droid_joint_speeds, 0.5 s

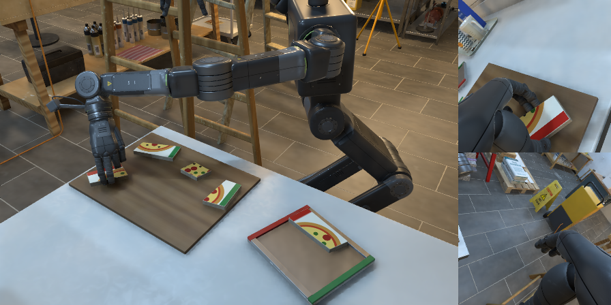R joints 130 7 -79 89 -93 101 -99, 432 63 320, 0 0 -100, 100 0 0, 96, tips 15 -12 123, 21 106 124, 4 106 125, -13 107 122, -28 104 102. L joints 97 30 -102 37 66 -101 116, 614 460 24, 0 0 -100, 36 -93 0, 48, tips 15 -15 124, 24 -77 125, 6 -77 125, -10 -40 65, -22 -39 59. Torso joints 230. Base. Camera 287 1264 654, 1 -82 -57, -100 -1 0

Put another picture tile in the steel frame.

[0.00, 0.00, 0.00, 0.01, 0.00, 0.00, 0.00, 0.00, 0.000, 0.000, 0.000, 0.000, 0.000, 0.000, 0.000, 0.000, 0.000, 0.000, 0.000, 0.000, 0.000, 0.000, 0.000, 0.09, 0.01, -0.12, 0.04, 0.11, -0.01, 0.01, 0.67, 0.000, -0.013, -0.002, -0.001, 0.007, -0.001, 0.001, 0.008, -0.001, 0.000, 0.000, -0.006, 0.000, -0.001, -0.005, 0.000, 0.000, 0.000, 0.000]
